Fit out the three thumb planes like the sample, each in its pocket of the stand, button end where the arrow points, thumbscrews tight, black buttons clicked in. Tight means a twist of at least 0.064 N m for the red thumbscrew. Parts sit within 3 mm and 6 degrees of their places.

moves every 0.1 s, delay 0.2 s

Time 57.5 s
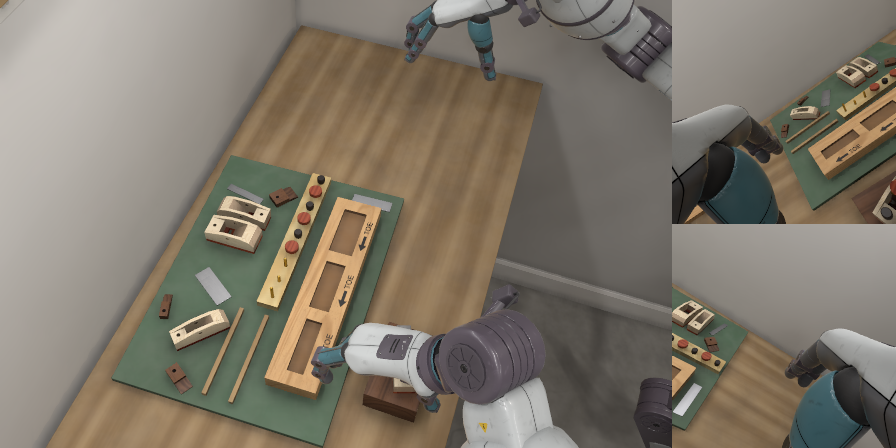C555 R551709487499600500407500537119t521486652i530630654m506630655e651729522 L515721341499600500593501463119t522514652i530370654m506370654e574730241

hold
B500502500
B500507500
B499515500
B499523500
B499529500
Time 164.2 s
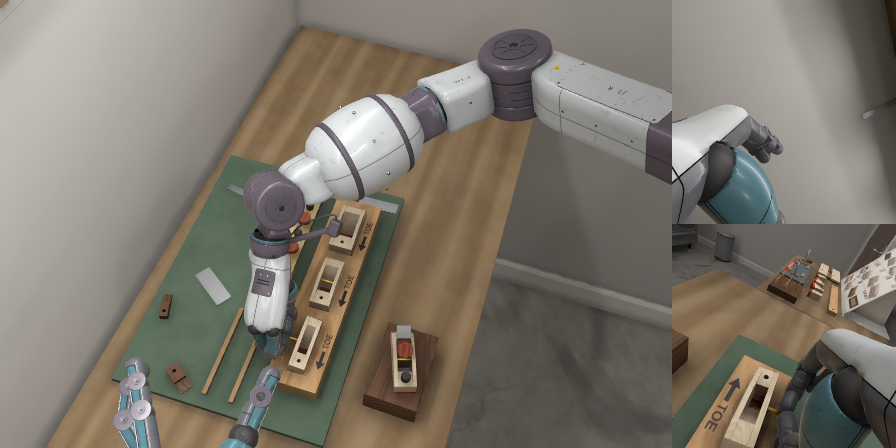C555 R478769382513599495466499406000t524548633i528567635m509554585e574695462 L464677323504483598600500496119t522514652i530370654m506370654e561762220

hold
hold
R500500500
hold
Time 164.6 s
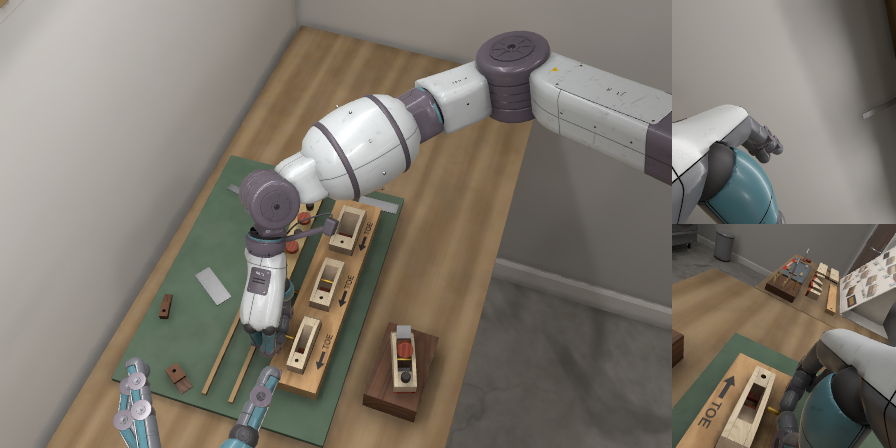C555 R476769382513599495466499406000t524548633i528567635m509554585e573696461 L464677323504483598600500496119t522514652i530370654m506370654e561762220

hold
R500500499499501500500
R501500499499502499500
R502500499
R503499500
R503500499
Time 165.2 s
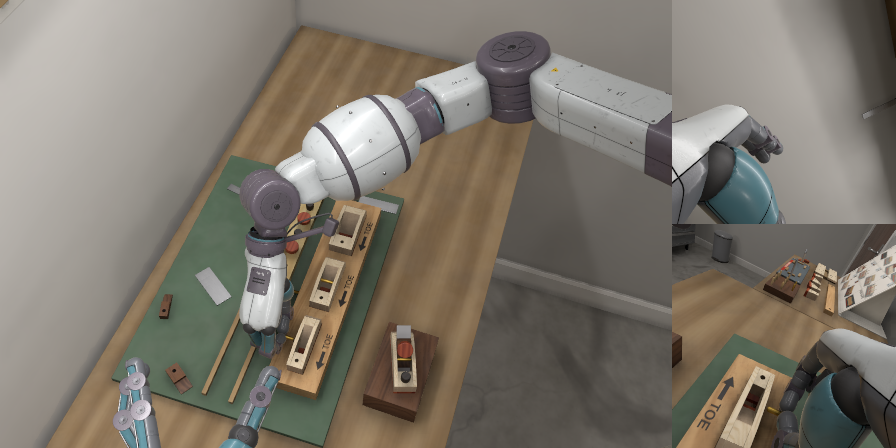C555 R477769382514599494464499407000t524548633i528567635m509554585e573696461 L464677323504483598600500496119t522514652i530370654m506370654e561762220

R504500499
hold
hold
hold
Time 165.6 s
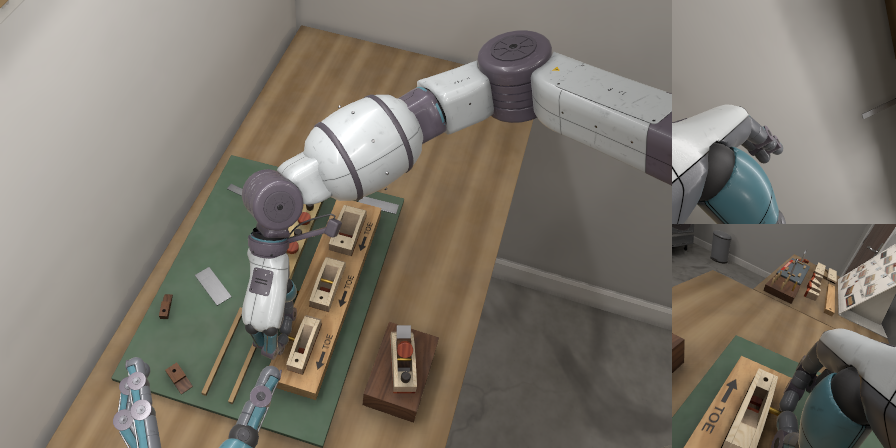C555 R478769382514599494464499407000t524548633i528567635m509554585e574696462 L464677323504483598600500496119t522514652i530370654m506370654e561762220

R501500500
R504500499
R505500498
R504500498
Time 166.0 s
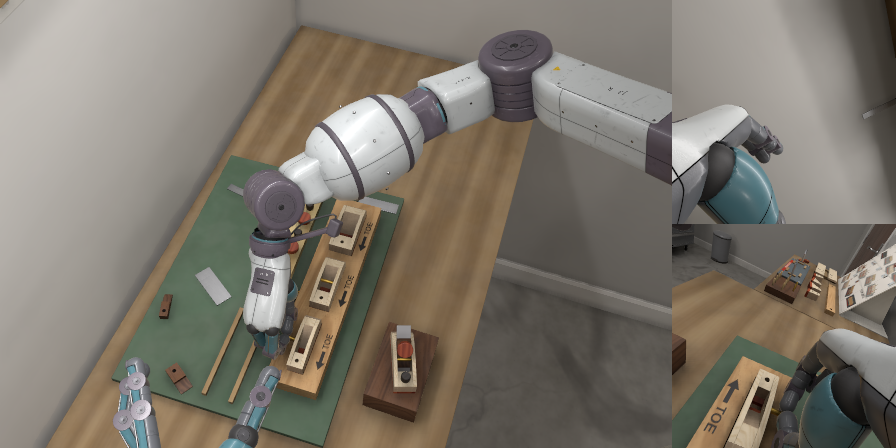C555 R478769382514599494464499407000t524548633i528567635m509554585e574696462 L464677323504483598600500496119t522514652i530370654m506370654e561762220

R502500499
hold
hold
hold
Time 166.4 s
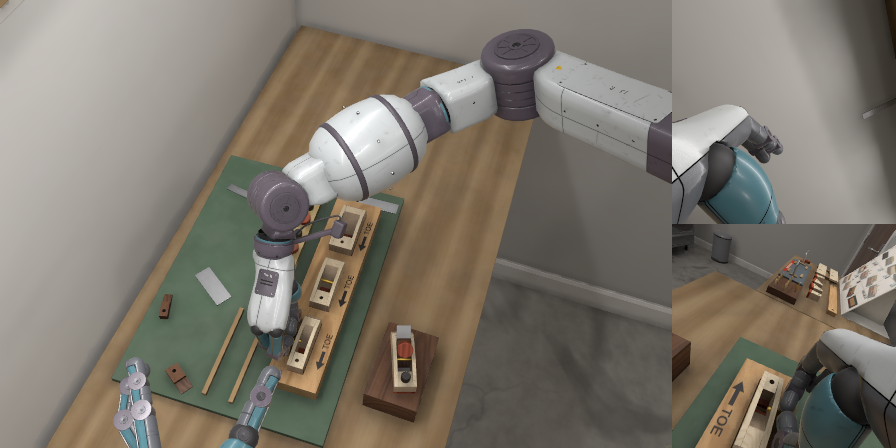C555 R480769381514599494464499407000t524548633i528567635m509554585e575696463 L464677323504483598600500496119t522514652i530370654m506370654e561762220

Ri500498499m500500501
Rt500501500i500499500
Rt500499500i500501500m500500499
Rm500500499
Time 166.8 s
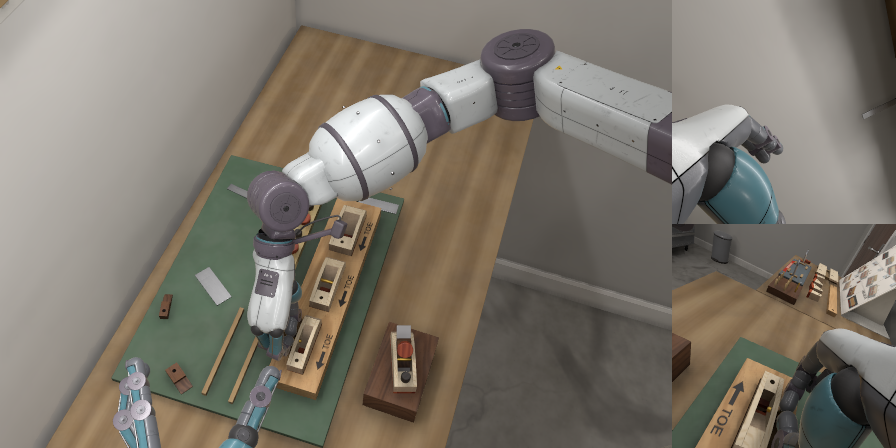C555 R480769381514599494464499407000t524548633i528567636m509554585e575696463 L464677323504483598600500496119t522514652i530370654m506370654e561762220

Ri500501500
Rt500498500i500502500m500500501
Rt500495500i499506500m500500504
Rt500495500i499506500m500500506
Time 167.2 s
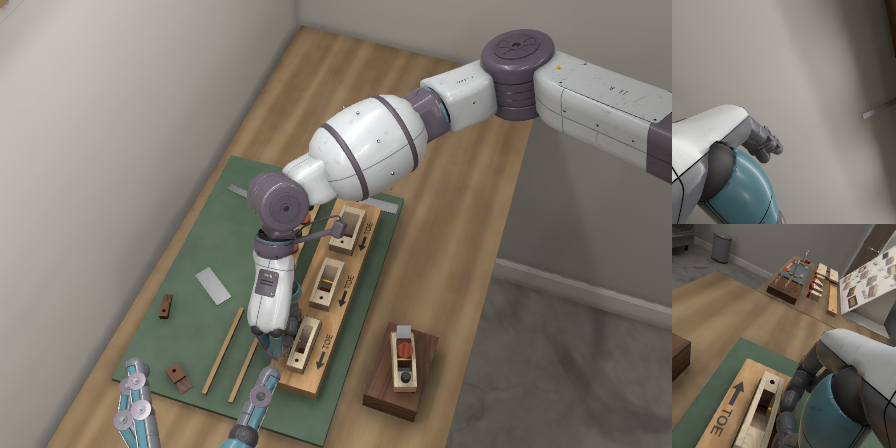C555 R480769381514599494464499407000t524546633i528568636m509554584e575696463 L464677323504483598600500496119t522514652i530370654m506370654e561762220

Ri499505500m500500506
Rm500500504
Rm500500503
hold
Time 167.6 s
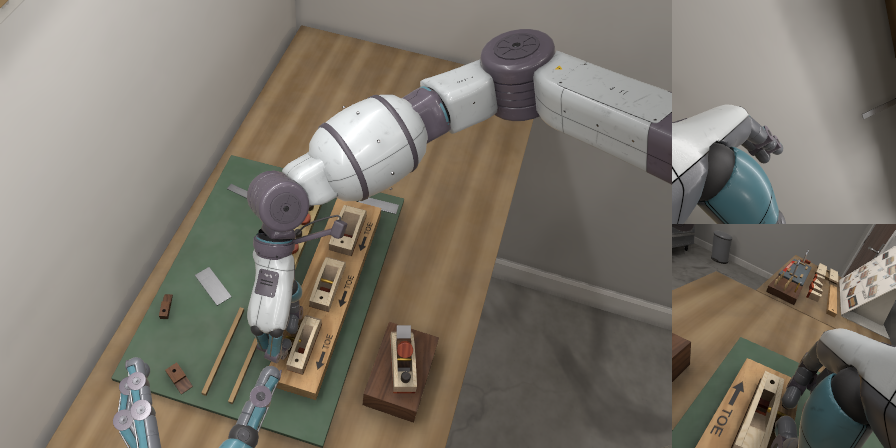C555 R480769381514599494464499407003t524542633i527575636m509554591e575696463 L464677323504483598600500496119t522514652i530370654m506370654e561762220

R499500500
R496500502
R491500503
R488501501498501497500e488500491
R488503497497501492500
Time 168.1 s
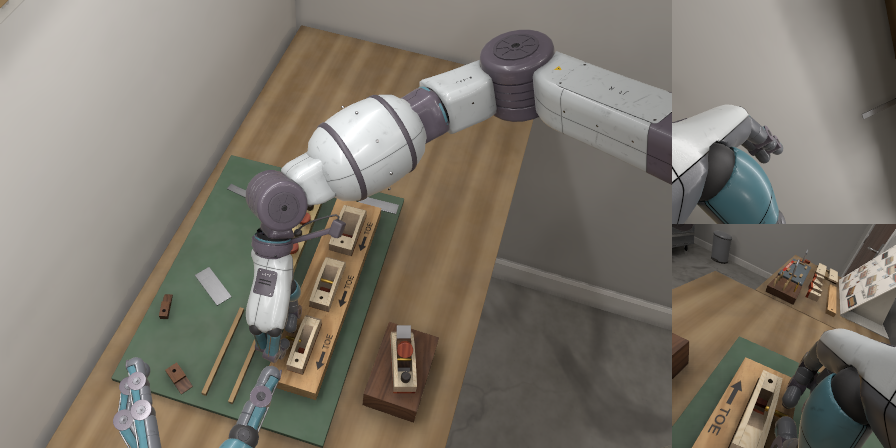C555 R478769382514599493464499407003t524541633i527575636m509554593e574696462 L464677323504483598600500496119t522514652i530370654m506370654e561762220

R490504494496501489500
R493506492496501488500
R495504494497501492500
hold
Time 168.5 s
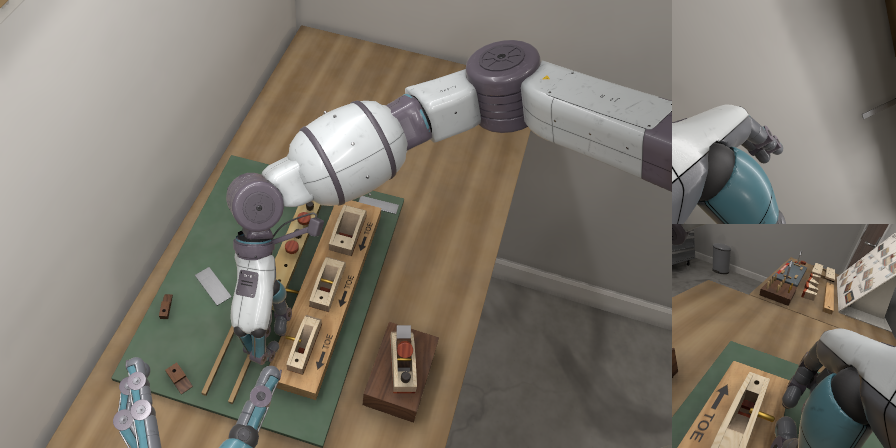C555 R474770380527596488463499407003t524541633i527575636m509554593e567698455 L464677323504483598600500496119t522514652i530370654m506370654e562762220

hold
hold
hold
R502500500500500499500
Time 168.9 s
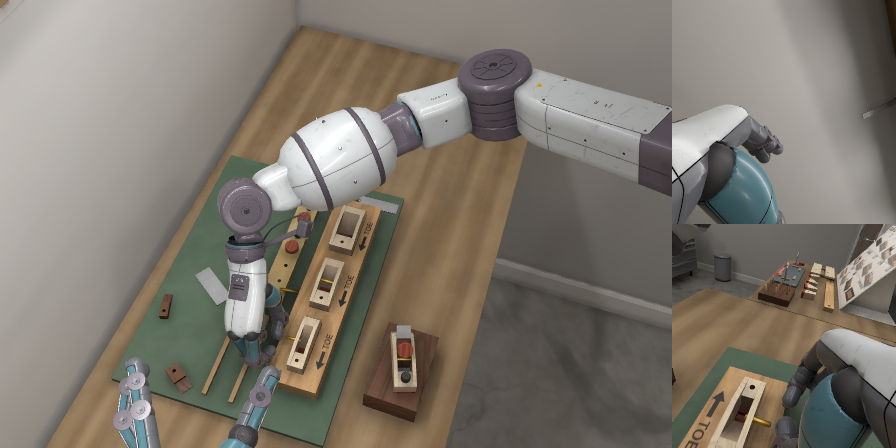C555 R474770379529595487462499407003t524541633i527575636m509554593e565699454 L464677323504483598600500496119t522514652i530370654m506370654e562762220

R504499499
R505498499
R506498499501501500500
R506499499
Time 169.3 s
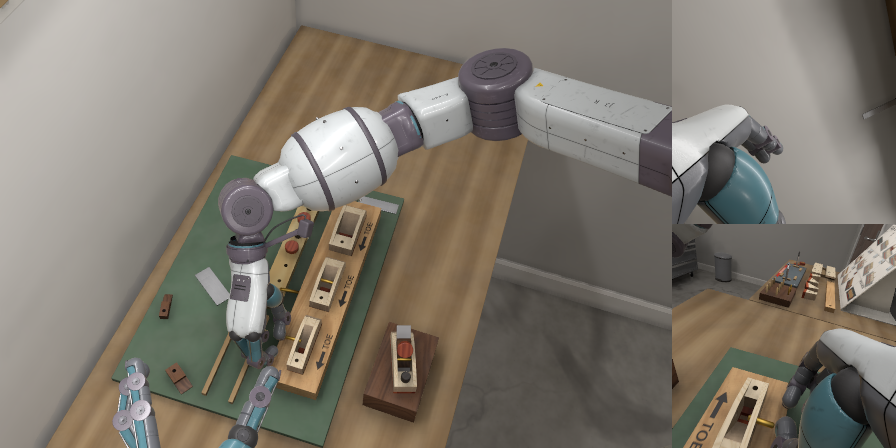C555 R475770379530594487462499407003t524541633i527575636m509554593e566698455 L464677323504483598600500496119t522514652i530370654m506370654e562762220

R506499498
R505500497
R504501498
R503502499
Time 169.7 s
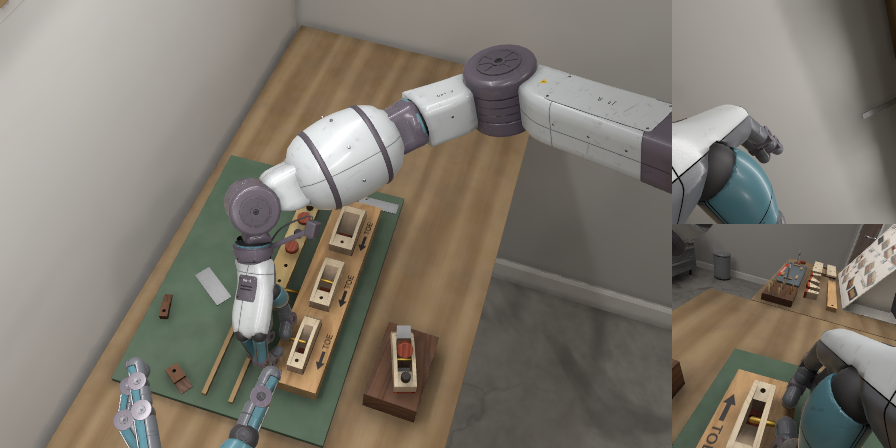C555 R478770378530595487462500408003t524541633i527575636m509554593e568698456 L464677323504483598600500496119t522514652i530370654m506370654e562762220

R502502500
R502502499
R503501499
R504501499
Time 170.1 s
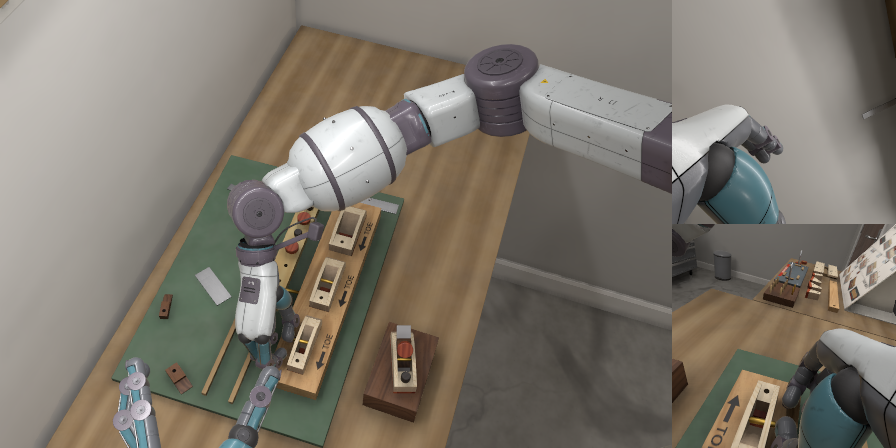C555 R479770378530594487461500408003t524542633i527575636m509554593e568698456 L464677323504483598600500496119t522514652i530370654m506370654e562762220

R499500500t501500500
hold
hold
hold
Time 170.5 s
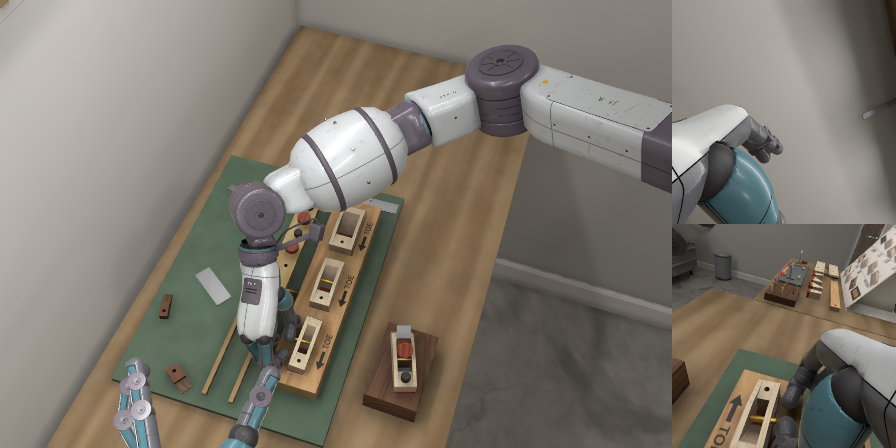C555 R479770378530594487462500408003t524542633i527575636m509554593e568699456 L464677323504483598600500496119t522514652i530370654m506370654e562762220

hold
hold
R497498502
R494496503
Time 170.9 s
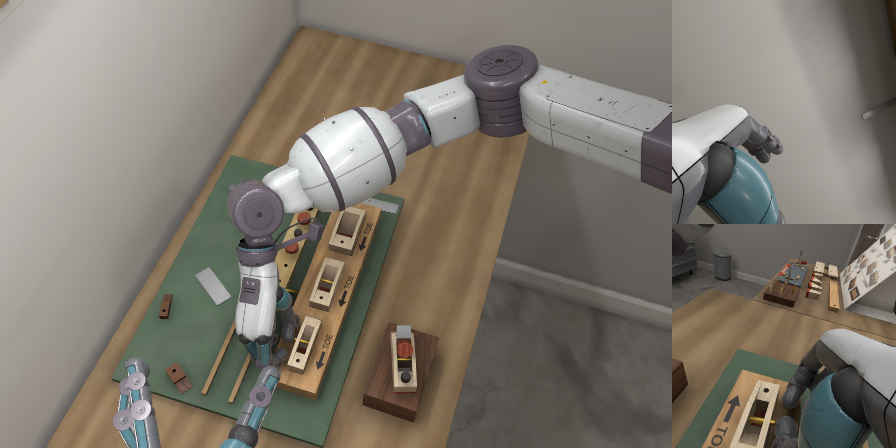C555 R479770378530594487462500408003t524542633i527575636m509554593e568699456 L464677323504483598600500496119t522514652i530370654m506370654e562762220

R494497502
R497499500
hold
hold
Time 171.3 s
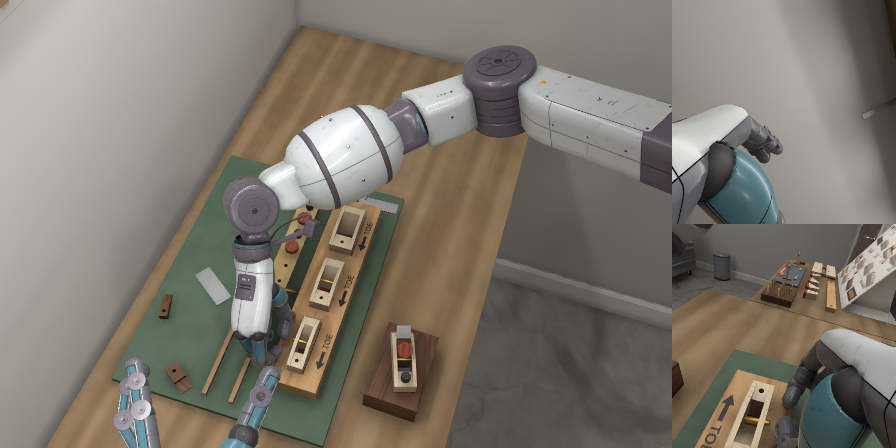C555 R477769378530594487461500408003t524542633i527575636m509554593e567698456 L464677323504483598600500496119t522514652i530370654m506370654e562762220

hold
R501498499
R502497497500499500500
R502495497
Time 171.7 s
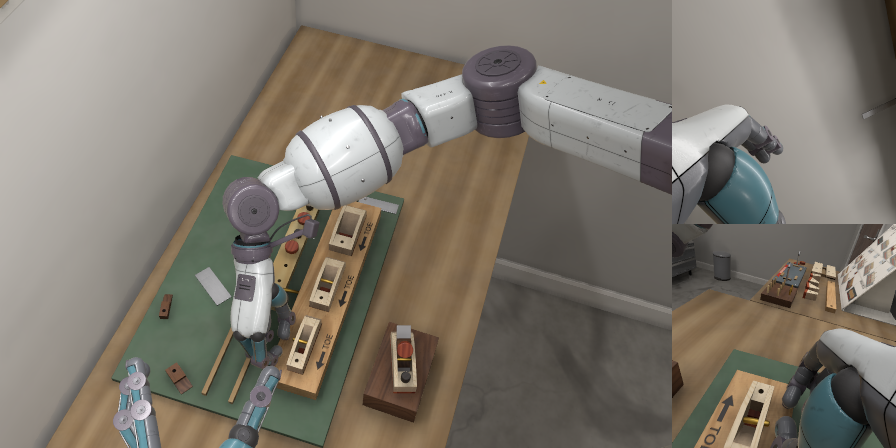C555 R477769378530594487462500408003t524542633i527575636m509554593e567698456 L464677323504483598600500496119t522514652i530370654m506370654e562762220

R502497498
R502499499
R502502499
R502502500
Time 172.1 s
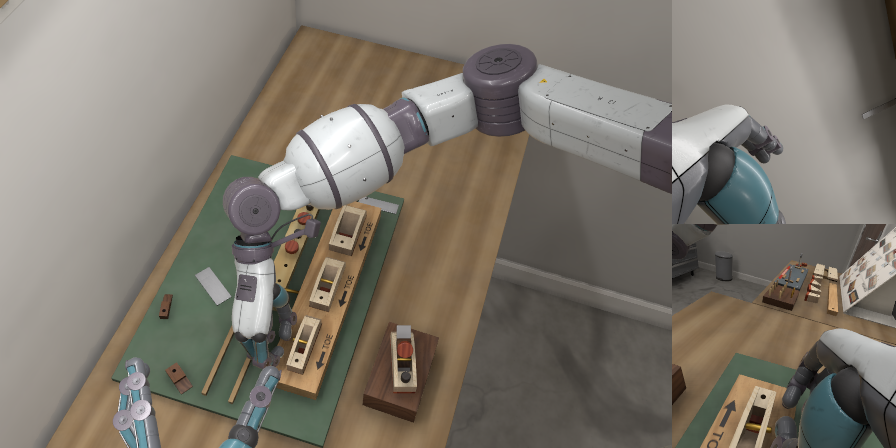C555 R478768377530595488462500407003t524542633i527575636m509554593e567698456 L464677323504483598600500496119t522514652i530370654m506370654e562762220

R502502500
R503501500
R503501500
R502501500
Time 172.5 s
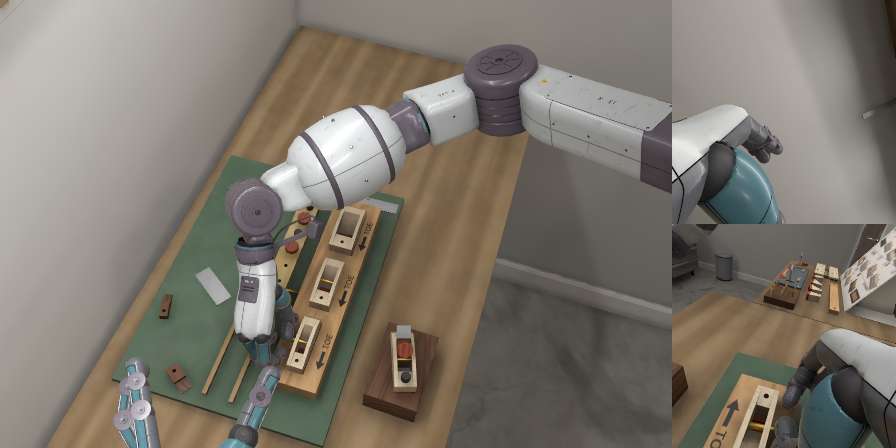C555 R479769377530594488462500407003t524542633i527575636m509554593e568698456 L464677323504483598600500496119t522514652i530370654m506370654e562762220

R502502500
R502502500
R502503500
R501503500
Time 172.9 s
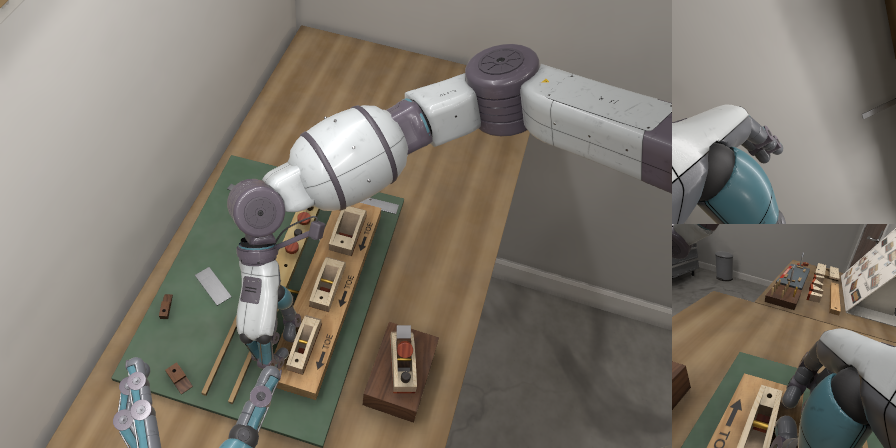C555 R479769377530594488462500407002t524542632i527575636m509554593e569698457 L464677323504483598600500496119t522514652i530370654m506370654e562762220

Rt500499501
hold
R500500500t500499502
R499501500
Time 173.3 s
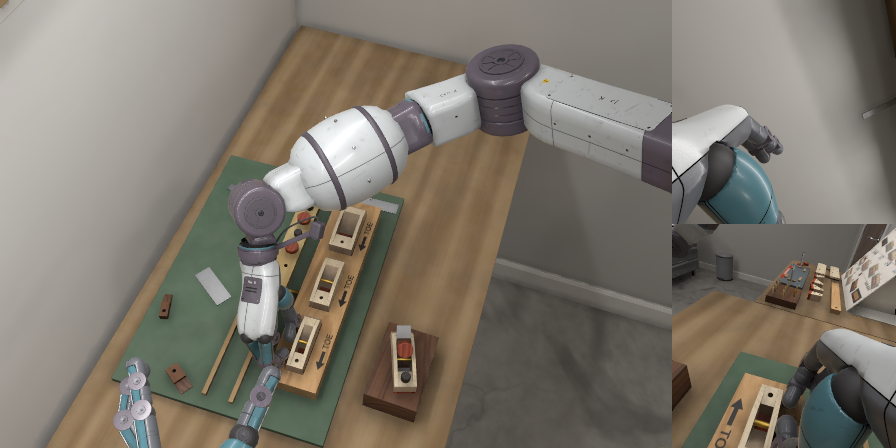C555 R479769377530594488462500407002t524542632i527575636m509554593e569699457 L464677323504483598600500496119t522514652i530370654m506370654e562762220

hold
L500500500
Rt499498502
hold
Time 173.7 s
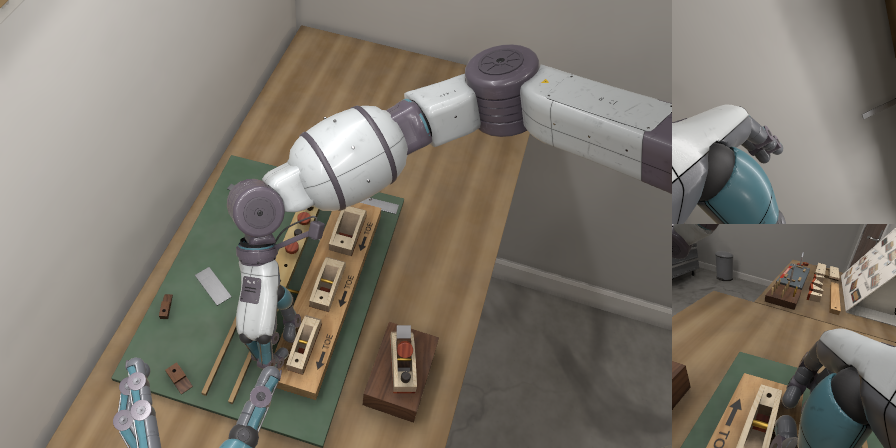C555 R479769377530594488462500407002t525542633i527575636m509554593e568699457 L464677323504483598600500496119t522514652i530370654m506370654e562762220

R500502500
R497503501
R494504503t499498501
R495504502
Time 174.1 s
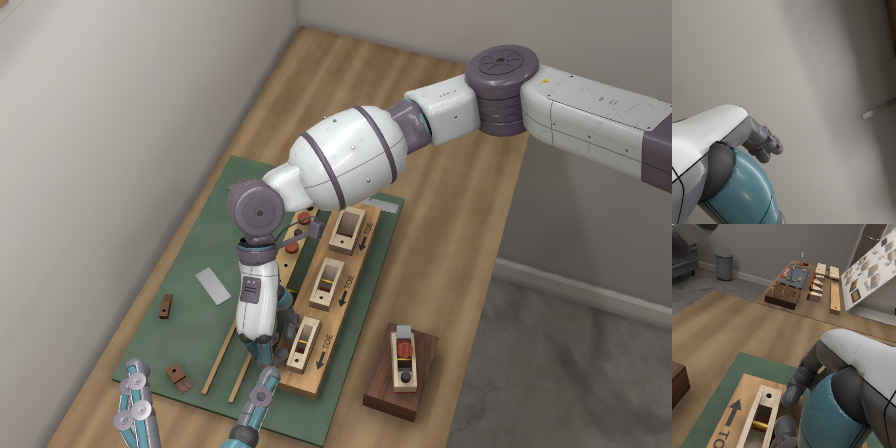C555 R479769377530594488462500407003t524542634i527575636m509554593e568699456 L464677323504483598600500496119t522514652i530370654m506370654e562762220

Rt500500499
R500500500499499500500
R500500500t501501499
R500500500500500500500
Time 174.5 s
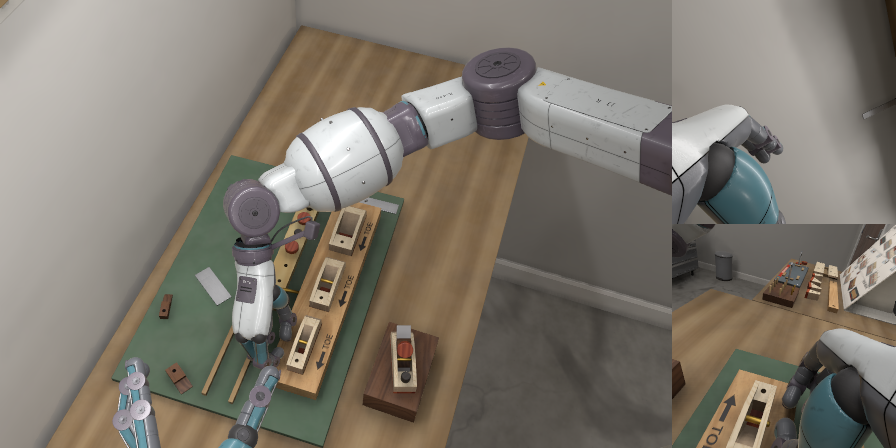C555 R477770378531594487463499407004t524541634i527575636m509554593e567699455 L464677323504483598600500496119t522514652i530370654m506370654e562762220

hold
Rt500501500
hold
R501500499
R503500498
R504500498
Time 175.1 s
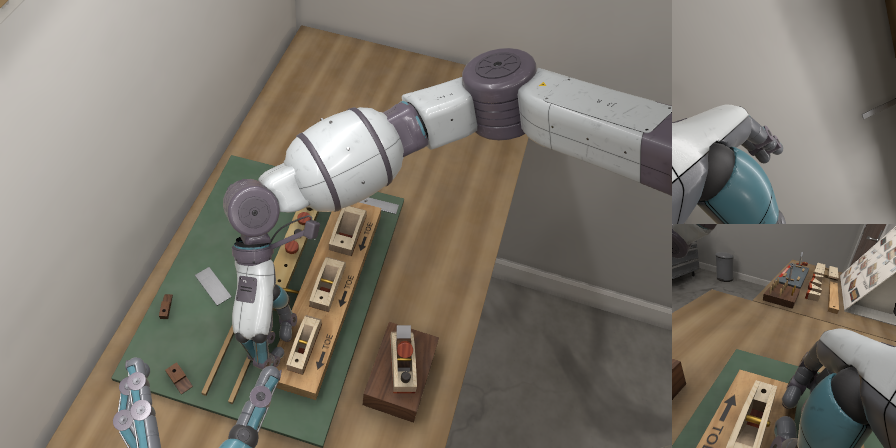C555 R477770378531594487463499407003t524542634i527575636m509554593e567699455 L464677323504483598600500496119t522514652i530370654m506370654e562762220

R505500499
R504500499
hold
R500500500
